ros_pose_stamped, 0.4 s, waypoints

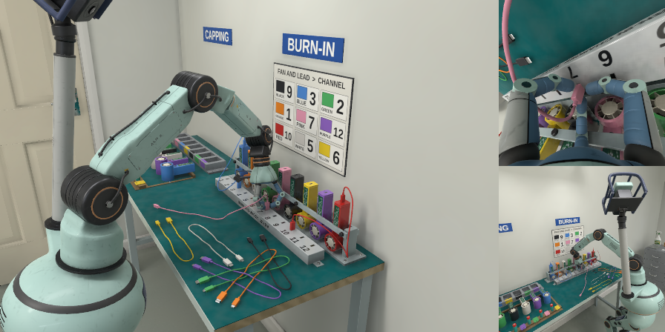R 518 117 39, -6 -31 -95, 87 46 -20, 21, tips 0 -21 132, 13 8 130, -17 10 132. Base. Camera -131 -939 683, 45 81 -37, 87 -49 -1
pose: {position: {x: 0.5185, y: 0.1165, z: 0.0385}, orientation: {x: 0.499, y: 0.852, z: -0.149, w: 0.055}}
gripper: {position: 0.0210}
thumb: {thumb_x: 0.0000, thumb_y: -0.0209, thumb_z: 0.1324}
index: {index_x: 0.0125, index_y: 0.0078, index_z: 0.1296}
middle: {middle_x: -0.0173, middle_y: 0.0096, middle_z: 0.1323}
base: {forward: 0.0000, left: 0.0000, turn_left: 0.000}

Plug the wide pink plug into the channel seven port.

pose: {position: {x: 0.5193, y: 0.1135, z: 0.0430}, orientation: {x: 0.498, y: 0.853, z: -0.148, w: 0.052}}
gripper: {position: 0.0307}
thumb: {thumb_x: 0.0000, thumb_y: -0.0201, thumb_z: 0.1324}
index: {index_x: 0.0246, index_y: 0.0133, index_z: 0.1353}
middle: {middle_x: -0.0194, middle_y: 0.0113, middle_z: 0.1327}
base: {forward: 0.0001, left: -0.0002, turn_left: 0.000}
